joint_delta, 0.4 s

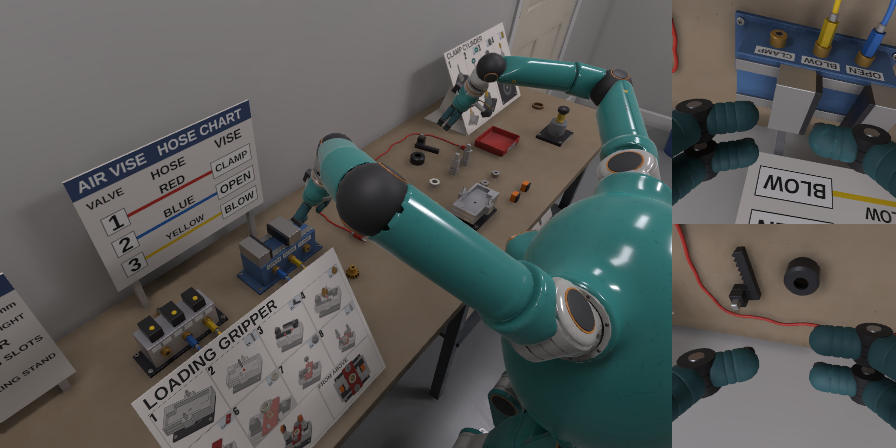R joints 81 90 -53 103 -104 78 121, 561 -420 192, 46 -16 -87, -4 98 -20, 26, tips 0 -22 129, 12 21 130, -12 21 130. L joints 143 58 -127 97 -72 48 152, 593 166 194, 40 -5 -91, -8 99 -9, 26, tips 0 22 129, 12 -21 131, -12 -21 131. Torso joints 448. Base. Camera 34 732 884, 48 -57 -67, -77 -64 -1

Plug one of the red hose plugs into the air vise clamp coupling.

R501499500500500501500499i500500500m500500500 L499501500500500500499499i500500500m500500500 B493436504
